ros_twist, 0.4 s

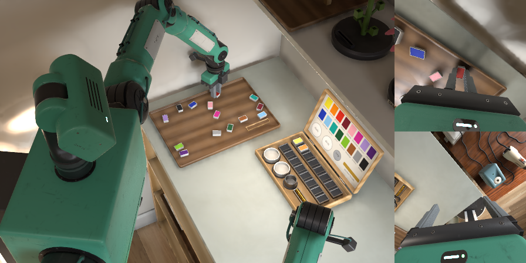R 541 51 237, 0 0 -100, 0 -100 0, 110. L 241 825 21, 0 -1 -100, 55 84 -1, 18. Camera 400 -592 1509, -11 63 -77, 99 12 -4

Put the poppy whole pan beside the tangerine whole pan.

right_twist: {linear: {x: 0.000, y: 0.000, z: 0.000}, angular: {x: 0.00, y: 0.00, z: 0.00}}
right_gripper: {position: 0.110}
left_twist: {linear: {x: 0.032, y: -0.026, z: 0.076}, angular: {x: 0.00, y: 0.00, z: -0.20}}
left_gripper: {position: 0.000}
